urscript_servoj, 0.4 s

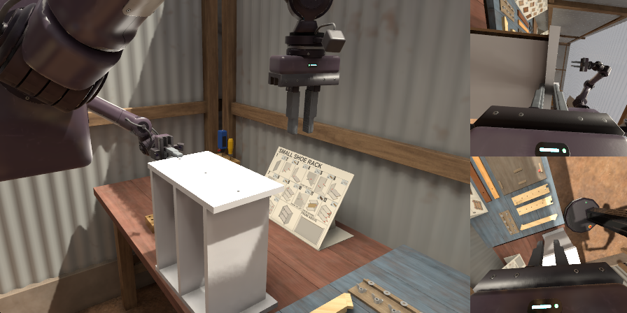R joints 145 48 -130 109 -84 33 -115, 447 -267 571, 0 1 -100, -97 25 0, 20. L joints 42 64 -74 72 -32 80 -65, 456 253 363, 4 -100 1, 0 1 100, 16. Torso joints 931. Base. Camera 5 -695 711, 55 78 -31, 82 -57 1
servoj([2.5324, 0.8422, -2.2730, 1.9028, -1.4581, 0.5803, -2.0117]) # right
rq_move(208) # right
servoj([0.7359, 1.1241, -1.2876, 1.2619, -0.5668, 1.3916, -1.1421]) # left
rq_move(218) # left
set_torso([0.931])
set_base([0.000, 0.000, 0.0000])

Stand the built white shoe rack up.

servoj([2.5408, 0.8511, -2.2699, 1.9193, -1.4618, 0.5788, -2.0034]) # right
servoj([0.8423, 1.3378, -1.2173, 1.5368, -0.6890, 1.1934, -1.0530]) # left
rq_move(255) # left
set_base([0.000, 0.000, -0.0008])
